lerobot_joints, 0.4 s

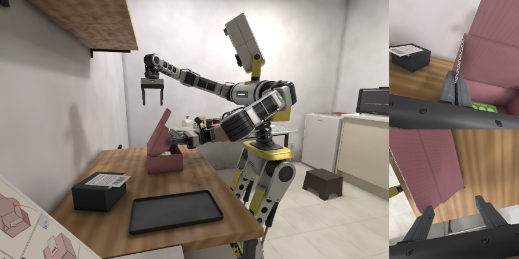R joints 109 18 -90 60 103 -101 -45, 546 -114 1146, 3 3 -100, 100 -4 3, 75. L joints 72 28 -111 119 -23 -98 108, 488 76 987, 100 1 -8, 1 -100 1, 2. Torso joints 435. Base. Camera 574 879 1202, -24 -95 -20, -97 24 0
{"right_j1.pos": 108.6, "right_j2.pos": 18.5, "right_j3.pos": -89.9, "right_j4.pos": 59.9, "right_j5.pos": 102.8, "right_j6.pos": -101.5, "right_j7.pos": -44.9, "right_grip.pos": 68, "left_j1.pos": 71.7, "left_j2.pos": 28.1, "left_j3.pos": -111.2, "left_j4.pos": 119.3, "left_j5.pos": -22.5, "left_j6.pos": -97.5, "left_j7.pos": 107.9, "left_grip.pos": 2, "t1.pos": 435.1, "forward.pos": 0.0, "left.pos": 0.0, "turn_left.pos": 0.0}

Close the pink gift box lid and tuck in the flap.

{"right_j1.pos": 107.9, "right_j2.pos": 10.1, "right_j3.pos": -91.7, "right_j4.pos": 56.2, "right_j5.pos": 104.1, "right_j6.pos": -100.8, "right_j7.pos": -42.6, "right_grip.pos": 68, "left_j1.pos": 71.6, "left_j2.pos": 28.1, "left_j3.pos": -111.0, "left_j4.pos": 119.3, "left_j5.pos": -22.1, "left_j6.pos": -97.4, "left_j7.pos": 108.0, "left_grip.pos": 0, "t1.pos": 435.0, "forward.pos": 0.2, "left.pos": 0.0, "turn_left.pos": 0.0}
